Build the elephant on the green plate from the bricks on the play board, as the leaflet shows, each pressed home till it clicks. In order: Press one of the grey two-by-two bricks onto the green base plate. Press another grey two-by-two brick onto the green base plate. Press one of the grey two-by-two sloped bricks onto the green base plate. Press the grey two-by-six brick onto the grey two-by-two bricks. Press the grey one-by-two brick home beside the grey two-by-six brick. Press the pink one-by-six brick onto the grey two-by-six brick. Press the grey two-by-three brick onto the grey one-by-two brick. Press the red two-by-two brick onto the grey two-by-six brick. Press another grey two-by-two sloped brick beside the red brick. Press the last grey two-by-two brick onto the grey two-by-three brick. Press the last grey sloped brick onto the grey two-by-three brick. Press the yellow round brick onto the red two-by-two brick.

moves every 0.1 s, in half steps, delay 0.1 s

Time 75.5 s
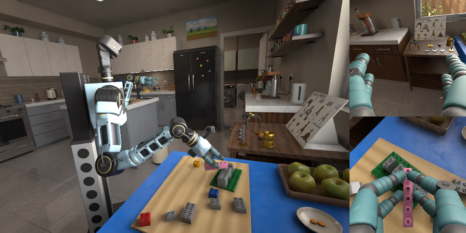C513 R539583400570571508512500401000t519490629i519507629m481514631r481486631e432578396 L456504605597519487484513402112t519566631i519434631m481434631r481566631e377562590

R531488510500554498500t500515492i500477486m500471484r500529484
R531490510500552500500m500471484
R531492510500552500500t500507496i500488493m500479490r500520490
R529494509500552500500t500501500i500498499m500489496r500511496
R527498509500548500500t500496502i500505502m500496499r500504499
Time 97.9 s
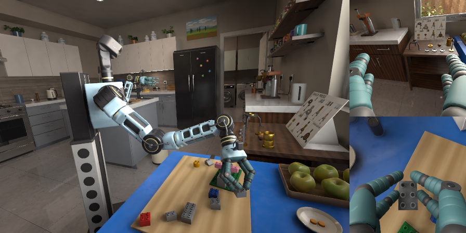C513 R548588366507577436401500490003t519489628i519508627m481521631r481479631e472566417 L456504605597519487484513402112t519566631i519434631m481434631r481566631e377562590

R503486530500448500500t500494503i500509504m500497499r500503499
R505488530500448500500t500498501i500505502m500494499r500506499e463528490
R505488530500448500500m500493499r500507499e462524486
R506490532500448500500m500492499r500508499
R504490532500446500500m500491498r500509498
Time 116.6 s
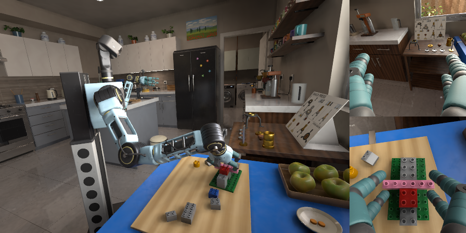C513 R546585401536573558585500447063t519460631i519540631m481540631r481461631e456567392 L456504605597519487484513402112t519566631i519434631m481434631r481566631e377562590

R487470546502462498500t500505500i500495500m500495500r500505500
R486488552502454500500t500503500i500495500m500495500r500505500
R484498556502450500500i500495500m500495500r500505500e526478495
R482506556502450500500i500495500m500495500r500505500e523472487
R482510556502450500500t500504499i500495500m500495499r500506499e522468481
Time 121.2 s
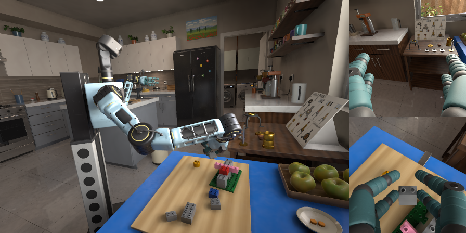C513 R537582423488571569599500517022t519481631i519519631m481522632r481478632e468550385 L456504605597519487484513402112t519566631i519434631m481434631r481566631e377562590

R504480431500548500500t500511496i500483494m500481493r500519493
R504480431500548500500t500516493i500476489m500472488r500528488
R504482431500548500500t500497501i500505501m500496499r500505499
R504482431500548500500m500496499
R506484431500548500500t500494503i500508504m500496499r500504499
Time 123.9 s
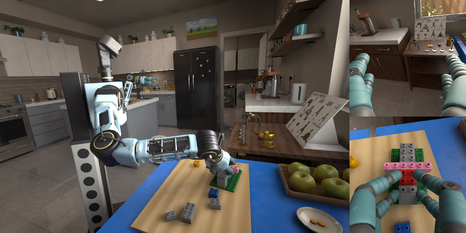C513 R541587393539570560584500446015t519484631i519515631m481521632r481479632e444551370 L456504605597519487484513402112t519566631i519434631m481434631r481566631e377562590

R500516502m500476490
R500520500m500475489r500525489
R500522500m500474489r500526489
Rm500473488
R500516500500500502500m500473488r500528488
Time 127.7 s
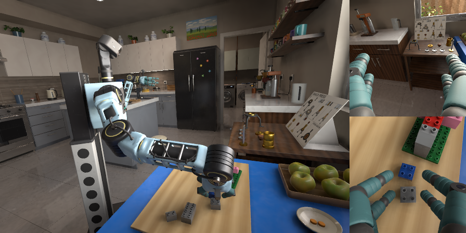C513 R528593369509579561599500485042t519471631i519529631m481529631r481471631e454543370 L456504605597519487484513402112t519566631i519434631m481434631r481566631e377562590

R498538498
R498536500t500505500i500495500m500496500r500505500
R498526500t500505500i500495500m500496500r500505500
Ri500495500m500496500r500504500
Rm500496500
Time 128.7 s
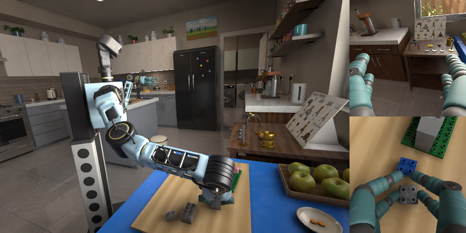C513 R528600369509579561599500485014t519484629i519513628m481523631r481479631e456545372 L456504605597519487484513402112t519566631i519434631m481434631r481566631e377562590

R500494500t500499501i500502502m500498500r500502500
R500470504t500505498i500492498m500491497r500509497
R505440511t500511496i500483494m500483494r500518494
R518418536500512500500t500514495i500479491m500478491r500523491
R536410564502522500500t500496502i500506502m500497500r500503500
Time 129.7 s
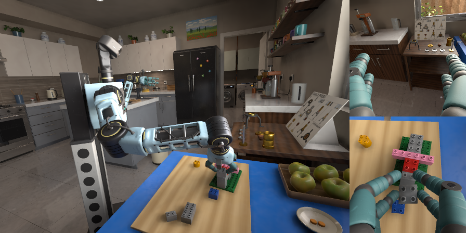C513 R540580389522580556593500463017t519483631i519516631m481522632r481478632e452542368 L456504605597519487484513402112t519566631i519434631m481434631r481566631e377562590

R558472606504532498500m500491499
R545500579504524498500m500490498r500509498
R530524553502516498500m500489498r500510498
R515528528m500489497r500511497
Rm500488497r500512497
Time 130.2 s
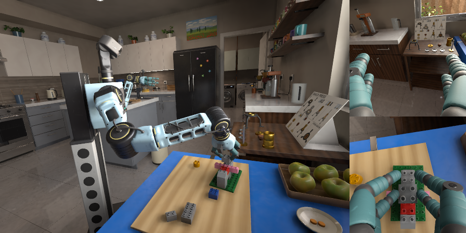C513 R550579406532579552585500447019t519482631i519517631m481521633r481478633e456546372 L456504605597519487484513402112t519566631i519434631m481434631r481566631e377562590

Rm500488496r500512496
Rt500501500i500499500m500490497r500510497
Rt500505498i500493498m500488496r500512496
Rt500509496i500486495m500481493r500519493
Rt500513495i500481492m500475490r500525490
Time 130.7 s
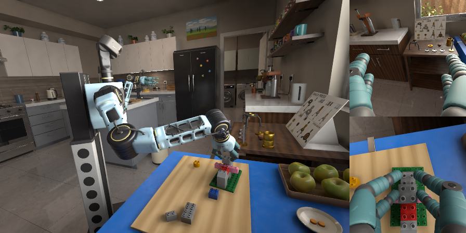C513 R550581407533579551584500446013t519485630i519514630m481521632r481478632e456547373 L456504605597519487484513402112t519566631i519434631m481434631r481566631e377562590

Rt500509497i500486494m500476490r500524490
Rt500493503i500510504m500495499r500506499
Rm500494499r500507499
Rm500493498r500508498
Rm500491497r500510497
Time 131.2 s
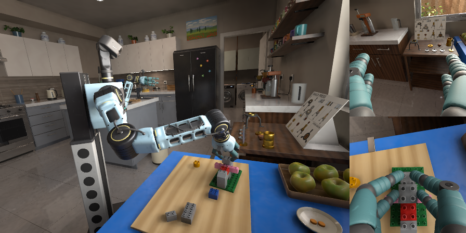C513 R550581407533579551584500446011t519486630i519513630m481522633r481478633e456547373 L456504605597519487484513402112t519566631i519434631m481434631r481566631e377562590

Rm500489497r500511497
R498502496m500488497r500512497
R495504494m500487496r500513496
R495506494m500486496r500514496
R496506496m500485496
R498508498m500484495r500516495
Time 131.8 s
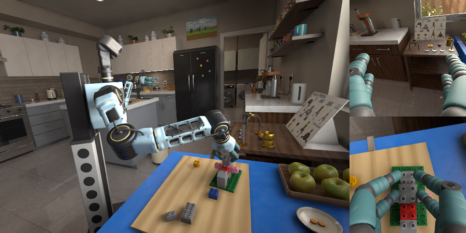C513 R550581407533579551584500446016t519484631i519516631m481522632r481479632e456547373 L456504605597519487484513402112t519566631i519434631m481434631r481566631e377562590

R498510500m500483495
R498510500m500482494r500518494
R498510500
R500512500m500481493r500519493
R500516502m500480493r500520493
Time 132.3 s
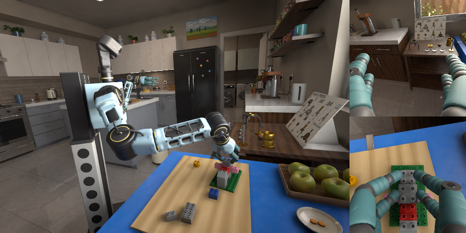C513 R550583406533579551584500446016t519484631i519516631m481521632r481479632e456547373 L456504605597519487484513402112t519566631i519434631m481434631r481566631e377562590

R500518502m500479492r500521492
R500520500m500478492r500522492
R500518500m500477492r500523492
Rm500476491r500524491
hold
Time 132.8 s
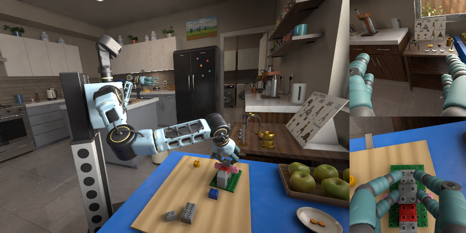C513 R550584407534579551584499446016t519484631i519516631m481521632r481479632e456548373 L456504605597518487484513402112t519566631i519434631m481434631r481566631e377562590

Rm500475490r500525490
Rm500474490r500526490
Rm500473489r500527489
R500514500t500493501i500507500m500479491r500521491
R500508500t500481500i500519500m500492494r500508494
R500500500t500477500i500523500m500500496r500500496
Rm500503497r500496498
R498496498m500506499r500493499
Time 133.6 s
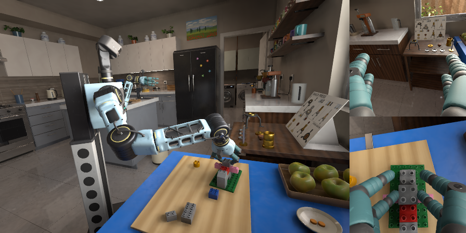C513 R550584407533579551584500446045t519468631i519530632m481522630r481478630e456548373 L456504605597519487484513402112t519566631i519434631m481434631r481566631e377562590

Rm500509500r500491500
Rm500513502r500488501
Rm500513502r500488502
Rr500491502
Rm500506501r500494501
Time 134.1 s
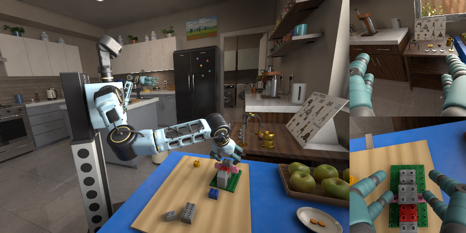C513 R550584407533579551584500446063t519460631i519540631m481534630r481466630e456548373 L456504605597519487484513402112t519566631i519434631m481434631r481566631e377562590

hold
R496494498
R485478490500496500500
R469462477500492500500t500506500i500494500m500494500r500506500
R441468456496480502500t500512500i500488500m500488500r500512500
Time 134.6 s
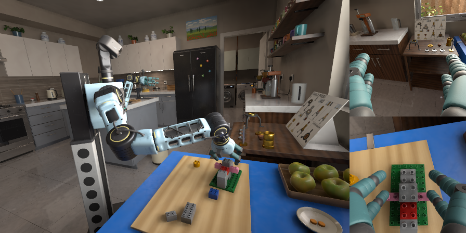C513 R549582406533579552585500447063t519460631i519540631m481540631r481460631e455547373 L456504605597519487484513402112t519566631i519434631m481434631r481566631e377562590

R414486435494468503500t500512500i500488500m500488500r500512500
R394504422493458505500t500504499i500493499m500493499r500507499
R383516415491454505500t500514496i500478494m500478494r500522494
R381522413491452505500t500505499i500492498m500492498r500508498
R379524413491452505500t500514497i500480494m500480494r500519494
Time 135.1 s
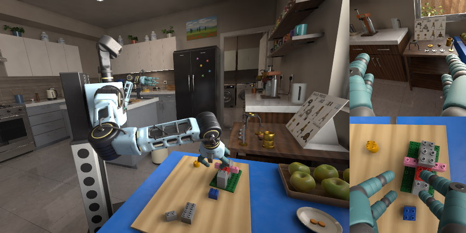C513 R531581392520582554594499467028t519476629i519521629m481521629r481479629e446543366 L456504605597519487484513402112t519566631i519434631m481434631r481566631e377562590

R379526411490450503500t500495503i500509503m500509503r500491503
R377526411488450503500t500494502i500510503m500510503r500490503
R377526411488452503500
R379526411488454503500e445492490
R388526418490456503500e448480488
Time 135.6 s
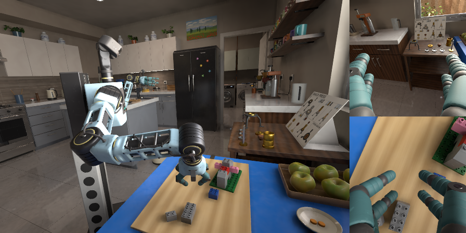C513 R508586375502585552600498499035t519474631i519525631m481525631r481474631e434546364 L456504605597519487484513402112t519566631i519434631m481434631r481566631e377562590

R399526427490460503500t500499500e452470485
R419528443492468503500e462472488
R441532456494476503500e471480493
R463524472496484500500
R480514486
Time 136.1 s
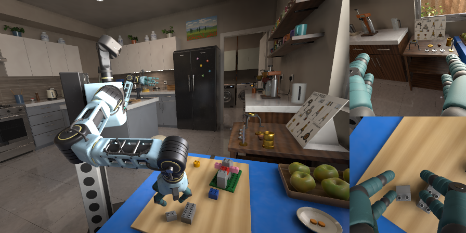C513 R490592362490588547598499522038t519473631i519527631m481527631r481473631e424542362 L456504605597519487484513402112t519566631i519434631m481434631r481566631e377562590

hold
hold
hold
R498516500
R500530498t500505500i500495500m500495500r500504500
R500538498
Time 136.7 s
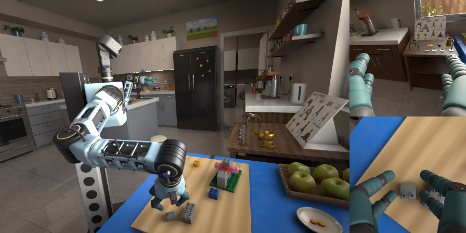C513 R489594361489588546597500524038t519473631i519527631m481527631r481473631e423542362 L456504605597519487484513402112t519566631i519434631m481434631r481566631e377562590

R498536498t500505500i500495500m500495500r500504500
R498524500t500501500i500499500m500499500r500501500
Rt500507498i500488497m500489497r500511497
Rt500515495i500477491m500477491r500523492
Rt500519492i500471486m500469486r500530487
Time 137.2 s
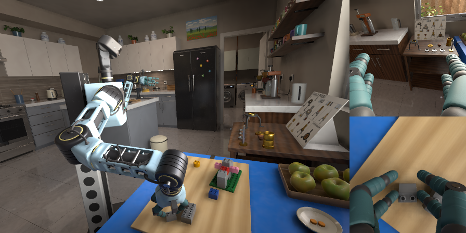C513 R489600360489588546597500524026t519479631i519521631m481522631r481477631e424543362 L456504605597519487484513402112t519566631i519434631m481434631r481566631e377562590

Rt500495502i500507502m500499500r500501501
Rm500500501
hold
Ri500509503m500498500
R500496500r500503500
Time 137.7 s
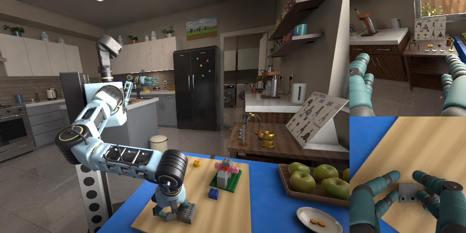C513 R489600360489588546597500524020t519480631i519517630m481523632r481477632e424543362 L456504605597519487484513402112t519566631i519434631m481434631r481566631e377562590

R502474502
R507448507500502502500m500496499r500504499
R525426523500510502500
R547420541500520500500t500501500i500499500r500505499
R571428560500526500500t500505499i500493498m500491497r500510497e531478492
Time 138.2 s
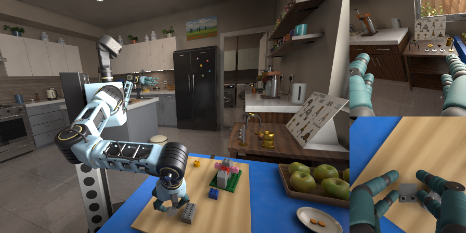C513 R490594361489588546597500523025t519479631i519520631m481523632r481478632e424542362 L456504605597519487484513402112t519566631i519434631m481434631r481566631e377562590

R587440573500530500500t500510497i500484495m500483494r500518494
R596452582502534500500t500514495i500478491m500476491r500525490
R598458585502536500500t500497501i500505502m500497500r500503500
R600458585502536498500m500496500
R600460585502536498500t500493503i500513505m500494500r500505499
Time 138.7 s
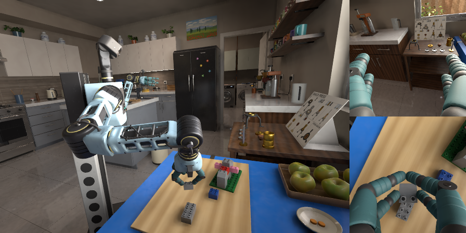C513 R507582375498589546600501502000t519490628i519505626m481522631r481479631e433537361 L456504605597519487484513402112t519566631i519434631m481434631r481566631e377562590

R600458585502536498500m500492499
R602460585502536498500i500501500m500491498r500508498
R602460583502536498500m500491498
R602460581502536498500m500490498r500509498e579378525
R602458579500538498500m500490497r500510497e581384541
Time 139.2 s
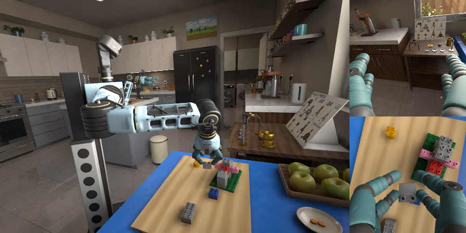C513 R528574393509589546598501479019t519483631i519517631m481522632r481478632e447522361 L456504605597519487484513402112t519566631i519434631m481434631r481566631e377562590

R602462583502536498500i500499500m500492498r500507498e585402555
R602476585502536496500t500505498i500492497m500487495r500512496
R598496581502534496500t500511496i500483493m500479492r500521492
R576528566502530496500t500517493i500475488m500470486r500531486
R551556544500522496500t500513494m500470486
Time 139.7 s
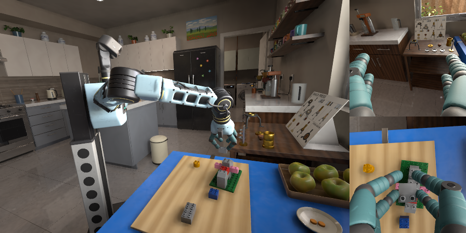C513 R548568409519589542590501456008t519487629i519511629m481521632r481478632e464502372 L456504605597519487484513402112t519566631i519434631m481434631r481566631e377562590

R529568523500514496500t500492503i500512505m500495499r500506499
R511564509m500494499r500507499
R504546502m500493499r500508499
R500524500m500491498r500510498
Rt500499501m500490498r500511498
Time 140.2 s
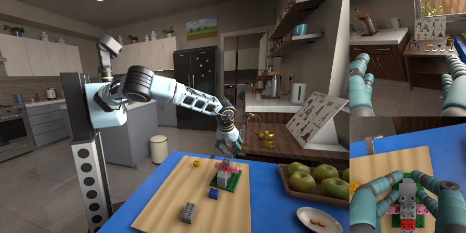C513 R555579415524588540585500447012t519485630i519513630m481522632r481478632e472503378 L456504605597519487484513402112t519566631i519434631m481434631r481566631e377562590

Rm500489497r500512497
Rm500488496r500513496
Rm500487496r500514496
R498500498m500485495r500515495
R495502494r500516495
R491506491500502500500m500484495r500517495
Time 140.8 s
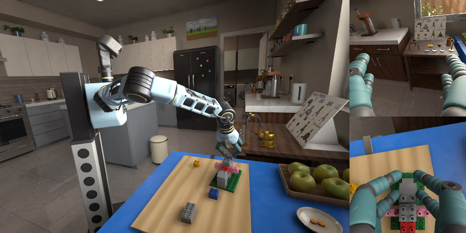C513 R555581415525588540585500447016t519484631i519516631m481521632r481479633e472503378 L456504605597519487484513402112t519566631i519434631m481434631r481566631e377562590

R491508491m500483494r500518494
R493508493m500482494
R496508496m500481493r500519493
R498510498m500480493r500520492
R498510500m500479492r500521492
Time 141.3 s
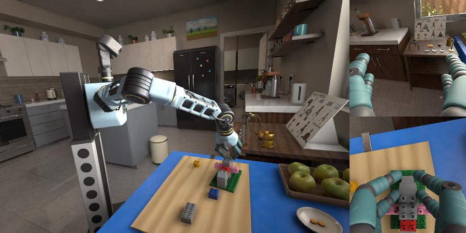C513 R554582413525588539584500446016t519484631i519516631m481521632r481479633e471504377 L456504605597519487484513402112t519566631i519434631m481434631r481566631e377562590

R498510502m500478492r500522492
R500512500m500477491r500522491
R500516500m500476491r500523491
R500518500m500475490r500524490
R500520500m500474490r500525490
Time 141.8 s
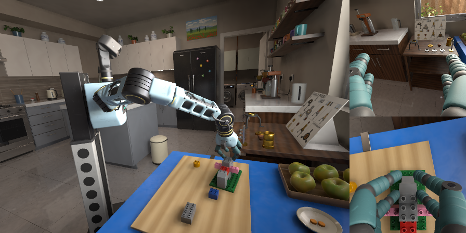C513 R554584413525588539584500446016t519484631i519516631m481521632r481479632e472504378 L456504605597518487484513402112t519566631i519434631m481434631r481566631e377562590

R500516500m500474489
R498516500m500473489r500526489
Rm500472488r500527489
Rm500471488r500528488
Rm500470487r500528488
Rm500469487r500529488
R500514500t500493499i500507500m500475488r500523489
R500508500t500482499i500519500m500487492r500511493
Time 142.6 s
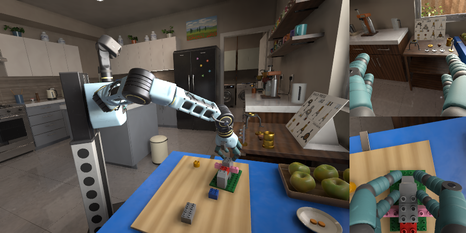C513 R554584413526588539584499446016t519484631i519516631m481521632r481480632e472505378 L456504605597518487484513402112t519566631i519434631m481434631r481566631e377562590

R500500500t500477500i500523500m500496495r500502496
R498498498m500499496r500499497
R498496498502500500500m500502499r500496499
Rm500505500r500494500
Rm500508501r500491501
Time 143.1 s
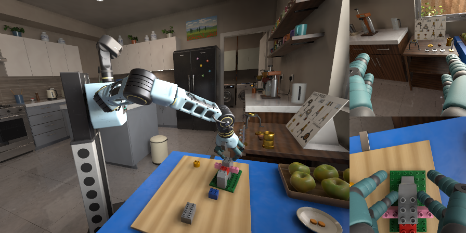C513 R555585413525588539584500446061t519461631i519538631m481523628r481477629e472505378 L457504605597519487484513402112t519566631i519434631m481434631r481566631e377562590

R498496500m500513502r500487502
Rm500513502r500488502
Rm500511502
Rr500495501
R496494500
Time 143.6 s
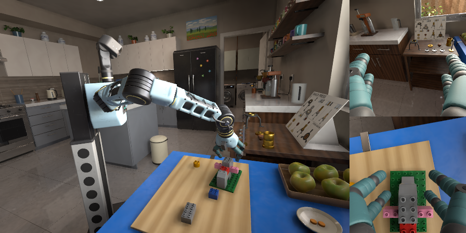C513 R555584414525588540584500446063t519460631i519540631m481537631r481463631e472505378 L456504605597519487484513402112t519566631i519434631m481434631r481566631e377562590

R494474501
R487452506t500506500i500495500m500495500r500505500
R460454523506506497500t500510500m500490500r500510500
R430472540511510493500t500505500i500495500m500494500r500505500
R408502555515514488500t500505500i500495500m500495500r500505500
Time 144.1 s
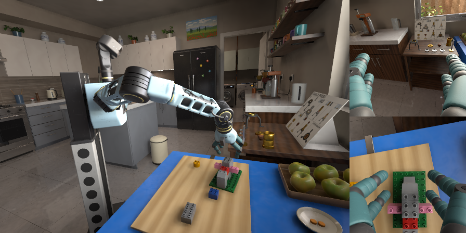C513 R553579414526588540584500446056t519465631i519537631m481536631r481464631e469503375 L456504605597519487484513402112t519566631i519434631m481434631r481566631e377562590

R397524564519516488500t500503500i500495500m500496500r500504500
R395538570520516486500i500495500e417550447
R398542574522516485500t500507499i500489499m500489498r500511498e442522468
R407544569520514486500t500501500i500498500m500499500r500501500e466486488
R416544558519514488500r500499500e488470499
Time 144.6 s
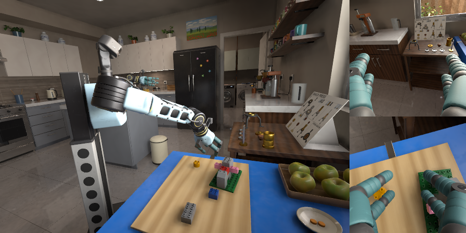C513 R534583425539580545577498436042t519471631i519530631m481529631r481471631e453508364 L456504605597519487484513402112t519566631i519434631m481434631r481566631e377562590

R432546542515510492500e492496497
R451546528511506495500e489532491
R470534518e491538491
hold
hold
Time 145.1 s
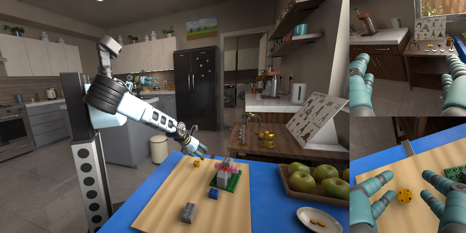C513 R522592434547573549572500431042t519471631i519529631m481529631r481471631e450509363 L456504605597519487484513402112t519566631i519434631m481434631r481566631e377562590

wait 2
R498500498
hold
R498502498
R498514498
R498528498t500505500i500495500m500495500r500505500
